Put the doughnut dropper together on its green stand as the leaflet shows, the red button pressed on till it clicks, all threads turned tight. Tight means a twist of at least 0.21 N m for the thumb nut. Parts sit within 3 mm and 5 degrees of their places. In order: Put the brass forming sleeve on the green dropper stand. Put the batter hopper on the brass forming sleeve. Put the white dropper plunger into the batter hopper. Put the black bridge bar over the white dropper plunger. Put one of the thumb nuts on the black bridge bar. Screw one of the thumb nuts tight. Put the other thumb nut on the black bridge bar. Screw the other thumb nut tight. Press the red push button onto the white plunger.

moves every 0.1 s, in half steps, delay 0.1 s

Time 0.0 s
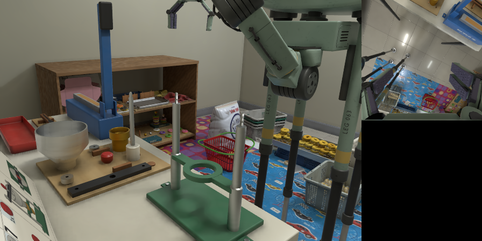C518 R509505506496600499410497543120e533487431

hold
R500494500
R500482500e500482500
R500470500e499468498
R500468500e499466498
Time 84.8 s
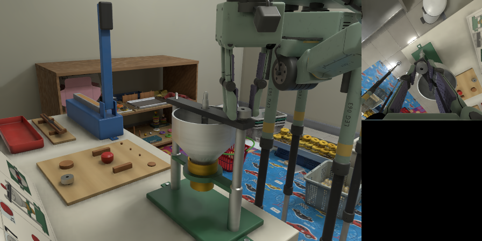C518 R526530361501600501400501494025e603500394

R490500493497538503500
R489500494497536503500
R489500494497536503500
R489500494497542503500e498496501
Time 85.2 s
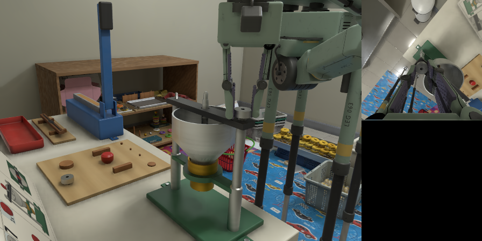C518 R526530361501600501402501522025e603502393

R489500494498568505500e498492501
R487500495500596504500
R487500495500608504500e495502498
R485500496500614504500e496494502
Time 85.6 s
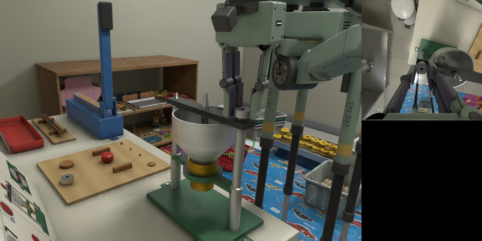C518 R527530361502600501428501570025e603502393

R483500496498614505500
R484500498501614506500e497502499
R482500499501614506500e498498501
R483500501501616506500
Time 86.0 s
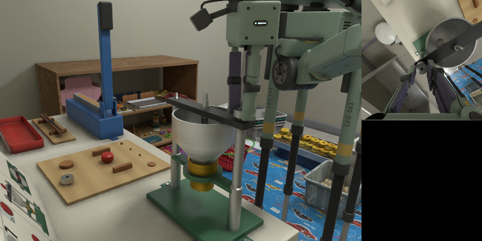C518 R527530360502600500503500600025e603501393

R482500504502614505500e497504497
R482500504502614504500e496498500
R483500505502616504500e494504496
R484498507503614503500e493500499
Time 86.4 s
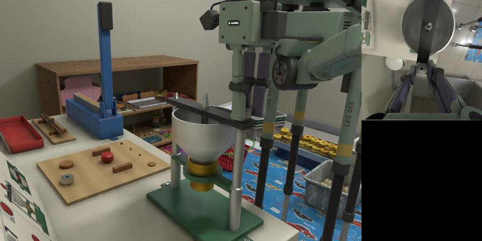C518 R526530359501600499576500565025e603501393

R486498508503614503500e496496502
R486498508503616503500e492504497
R489498509503612501500e495502498
R489498509503614501500e496496500
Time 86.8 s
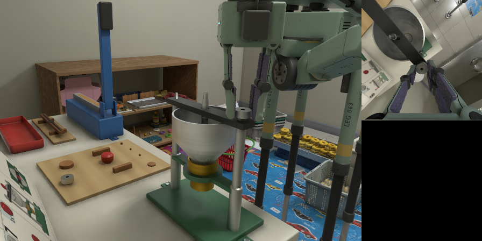C518 R526530359500600499599499489025e603502393

R491498508504616500500e495504498
R491498508504608500500
R492498508503568501500
hold
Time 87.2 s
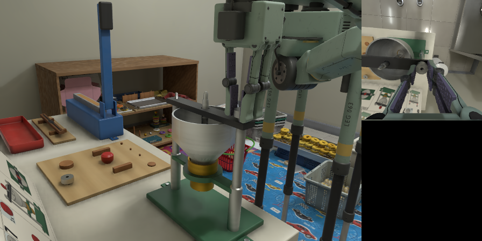C518 R525530359500600500563499422025e602503392

hold
hold
R500500500500500500500
hold
hold
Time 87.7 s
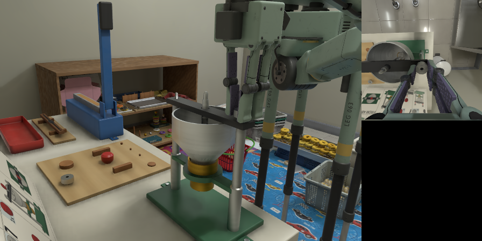C518 R525530359500600500559499419025e602503392

hold
R500500500500500500500
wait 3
R497500503501456502510
R496498506501410502500
R496498506500392500500
